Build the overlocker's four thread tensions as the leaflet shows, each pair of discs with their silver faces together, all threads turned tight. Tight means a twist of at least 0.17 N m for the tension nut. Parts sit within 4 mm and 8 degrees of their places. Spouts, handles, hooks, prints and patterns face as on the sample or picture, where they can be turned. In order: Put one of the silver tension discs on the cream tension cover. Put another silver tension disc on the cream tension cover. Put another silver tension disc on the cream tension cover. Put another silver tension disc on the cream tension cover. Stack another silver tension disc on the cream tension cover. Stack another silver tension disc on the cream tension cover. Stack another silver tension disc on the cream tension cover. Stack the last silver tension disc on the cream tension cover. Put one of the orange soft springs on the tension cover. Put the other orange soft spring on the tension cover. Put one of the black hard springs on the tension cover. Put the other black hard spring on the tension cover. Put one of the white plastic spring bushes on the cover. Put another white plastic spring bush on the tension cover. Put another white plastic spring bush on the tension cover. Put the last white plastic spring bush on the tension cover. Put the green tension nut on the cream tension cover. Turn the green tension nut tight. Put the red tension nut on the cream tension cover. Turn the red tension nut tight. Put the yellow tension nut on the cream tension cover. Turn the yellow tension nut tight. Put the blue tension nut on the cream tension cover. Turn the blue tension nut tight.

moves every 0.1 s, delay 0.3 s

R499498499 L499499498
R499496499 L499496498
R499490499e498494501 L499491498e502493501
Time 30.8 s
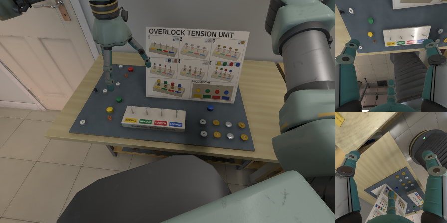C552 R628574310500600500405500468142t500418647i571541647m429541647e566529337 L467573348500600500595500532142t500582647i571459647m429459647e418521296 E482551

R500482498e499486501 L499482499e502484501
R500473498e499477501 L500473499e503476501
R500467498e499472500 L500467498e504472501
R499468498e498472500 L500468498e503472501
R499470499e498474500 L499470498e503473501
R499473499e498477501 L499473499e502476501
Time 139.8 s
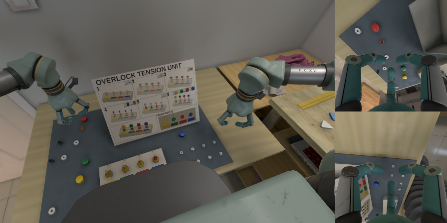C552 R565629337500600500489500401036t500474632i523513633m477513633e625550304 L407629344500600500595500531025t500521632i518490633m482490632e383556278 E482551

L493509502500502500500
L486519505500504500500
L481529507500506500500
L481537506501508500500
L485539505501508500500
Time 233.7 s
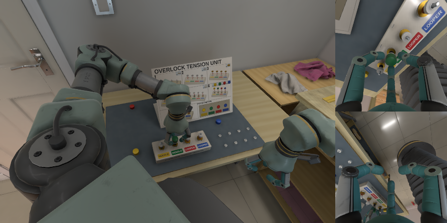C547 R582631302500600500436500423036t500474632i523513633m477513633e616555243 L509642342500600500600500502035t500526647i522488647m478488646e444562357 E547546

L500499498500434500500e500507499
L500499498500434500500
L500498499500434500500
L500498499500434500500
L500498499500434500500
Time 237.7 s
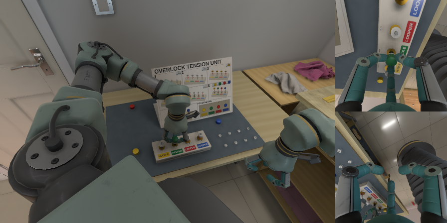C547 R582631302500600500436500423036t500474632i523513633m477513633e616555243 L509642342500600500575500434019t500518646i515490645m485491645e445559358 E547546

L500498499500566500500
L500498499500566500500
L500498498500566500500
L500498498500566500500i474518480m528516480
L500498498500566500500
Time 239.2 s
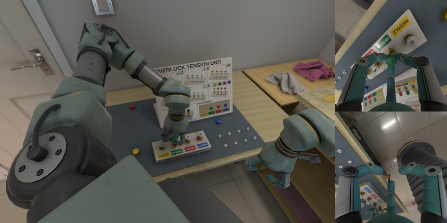C547 R582631302500600500436500423036t500474632i523513633m477513633e616555243 L510642342500600500400500493025t500521646i517489646m482489646e452547359 E547546

Lt500502500i502499500m498499500
Li502499500m498499500
hold
Li502499500m498500500
Lt500501500
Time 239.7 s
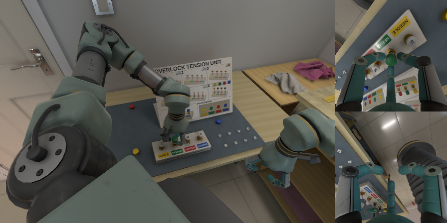C547 R582631302500600500436500423036t500474632i523513633m477513633e616555243 L509642342500600500400500493031t500524646i520488646m480487646e451547359 E547546

hold
Lm500500501
hold
L500499499500498500500
L500499499500487500500
L500499499500472500500
L500498498500455500500
L500498498500444500500
L500498498500437500500
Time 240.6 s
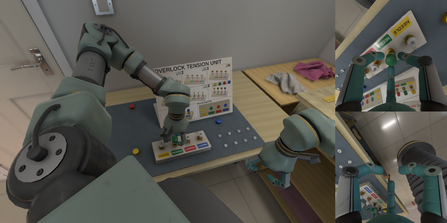C547 R582631302500600500436500423036t500474632i523513633m477513633e616555243 L509642342500600500401500484035t500526646i522487646m478487647e451547359 E547546

L500499499501435500500
L500499499501434500500
L500498498500434500500e497510499
L500498498500434500500
L499498499500434500500
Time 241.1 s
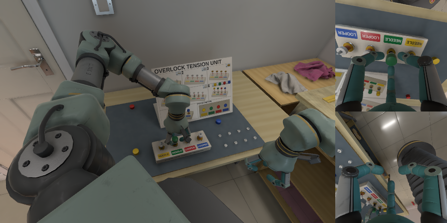C547 R582631302500600500436500423036t500474632i523513633m477513633e616555243 L510642342500600500458500409035t500526646i522487646m478487647e448553359 E547546

L499499499500434500500
L500499499500434500500
L500499498500434500500
L500498498500434500500e499508499
L500498499501434500500
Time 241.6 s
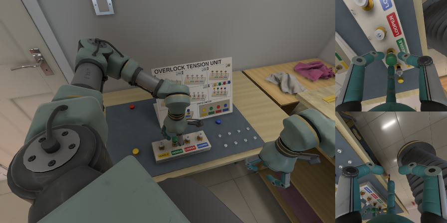C547 R582631302500600500436500423036t500474632i523513633m477513633e616555243 L509642342500600500555500416035t500526646i522487646m478487647e445558358 E547546

L500498499501434500500
L500498499500434500500
L500499498500434500500
L500499499500434500500
L500499498500433500500
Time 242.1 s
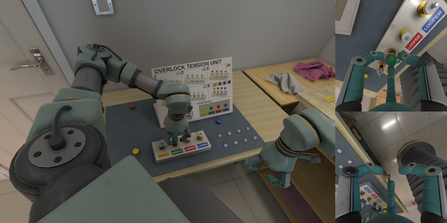C547 R582631302500600500436500423036t500474632i523513633m477513633e616555243 L509642342500600500600500492035t500526646i522487646m478487647e444561357 E547546

L500498499500433500500e500506499
L500498498500434500500
L500498499500434500500
L499499498500434500500
L500499499500434500500
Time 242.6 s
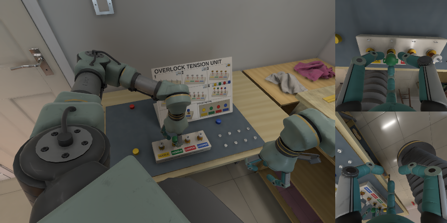C547 R582631302500600500436500423036t500474632i523513633m477513633e616555243 L509642342500600500559500580035t500526646i522487646m478487647e443566356 E547546

L500499499500434501500
L500499499500434500500
L500498498500434500500
L500498498500434500500
L500498498500435500500t500497501i497502501m504502500e501508498
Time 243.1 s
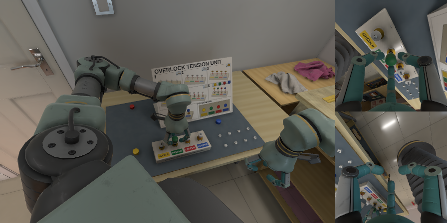C547 R582631302500600500436500423036t500474632i523513633m477513633e616555243 L509642342500600500464500593035t500526646i522487646m478487647e442570355 E547546

L500499499500443501500t500496501m505503500
L500499499500454500500t500495500i496503500m505503500
L500499499500471500500t500494500i495503500m505503500
Lt500494500i495503500m505503500
Lt500499500i495503500m501501500
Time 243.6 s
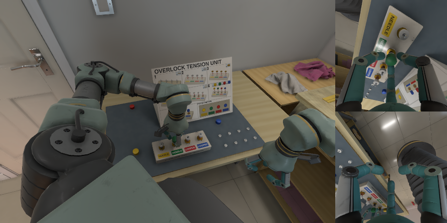C547 R582631302500600500436500423036t500474632i523513633m477513633e616555243 L510642342500600500403500524029t500523647i520488647m482489647e441574354 E547546

L500500498500502500500t500490495i488507493m512508493
L500500498500513500500t500481489i477513485m524514484
L500500499500527500500t500479489i476514484m525515483
L500499499501543500500t500482491i479513487m523513486
L500499499501554500500i480513487m522514486
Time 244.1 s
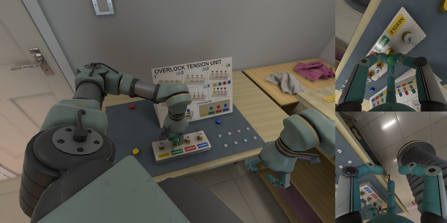C547 R582631302500600500436500423036t500474632i523513633m477513633e616555243 L510642342500600499400500508021t500519647i516490647m484491647e441575354 E547546

L500500499501561500500
L500500499500563500500t500480489i477515484m524516483
L499500499500564500500t500478487i474516481m527517480
L500500499500563500500t500475486i472518479m529518478e504489504
L500500499500563500500
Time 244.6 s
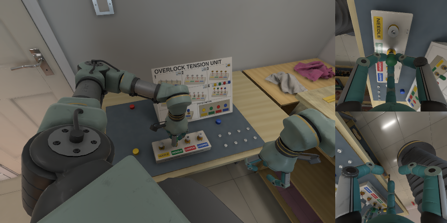C547 R582631302500600500436500423036t500474632i523513633m477513633e616555243 L510643342500600500430500572020t500518646i515490646m485491646e441573355 E547546

L500500499500564500500t500476486
L500501499500564500500m529519478
L500501499500564500500
L500501499500563500500
L500501499500562500500
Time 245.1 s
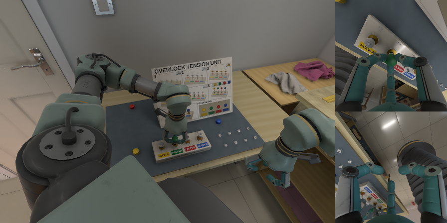C547 R582631303500600500436500423036t500474632i523513633m477513633e616555243 L509643342500600500520500598019t500518646i515490646m486490646e442568356 E547546

L500502499500555500500e505491503
L500502499500545499500
L500502499500528500500
hold
hold
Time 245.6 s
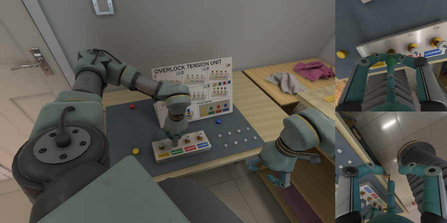C547 R582631303500600500436500423036t500474632i523513633m477513633e616555243 L509643342500600500592500538019t500518646i515490646m486490646e444563357 E547546

hold
hold
L500502499500519500500i473519479m528520478
L500502499500539499500
L500502499500556499500
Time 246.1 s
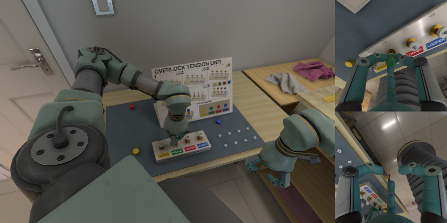C547 R582631303500600500436500423036t500474632i523513633m477513633e616555243 L509643342500600500596500527019t500518646i515490646m486490646e444563357 E547546

L500501499500562500500
L500502499500562500500
L501502498500557500500
L500501498500539500500
hold
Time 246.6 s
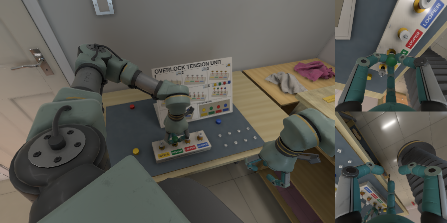C547 R582631303500600500436500423036t500474632i523513633m477513633e616555243 L509643342500600500589500454019t500518646i515490645m485491646e445560358 E547546

hold
hold
Li474520480
L500502498500503500500
L500502498500519500500e506495502
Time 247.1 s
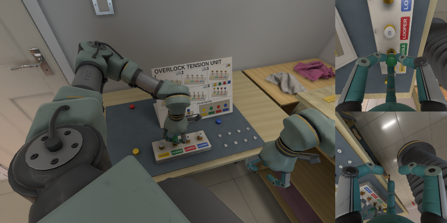C547 R582631302500600500436500423036t500474632i523513633m477513633e616555243 L509643342500600500568500426019t500518646i515490645m485491646e445559358 E547546

L500502498500537500500
L501502498500554500500
L500501498500562500500
L500502498500562500500
L500502498500556500500
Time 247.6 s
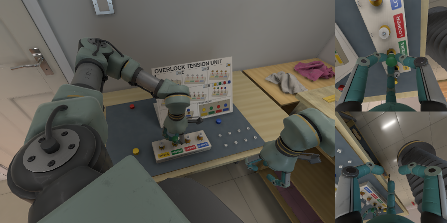C547 R582630303500600500436500423036t500474632i523513633m477513633e617555243 L509642343500600500537500407019t500518646i515491645m486491646e447556358 E547546

L500501498500538500500
hold
L500502498500506500500
hold
Lm527520479
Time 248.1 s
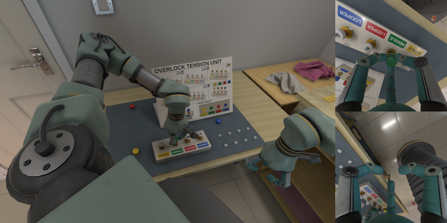C547 R582630303500600500436500423036t500474632i523513633m477513633e616555243 L509642343500600500468500405019t500518646i515491646m486491646e448553359 E547546

L500501498t500481490i479515486m522516485
L500498498t500493497i492506496m508506496
L500496498t500501500i501500500m500499500
Lt500502500i501499500m498499500
L500496498500497500500t500503500i502499500m498499500
L500497498500486500500t500503499i503498499m497499499
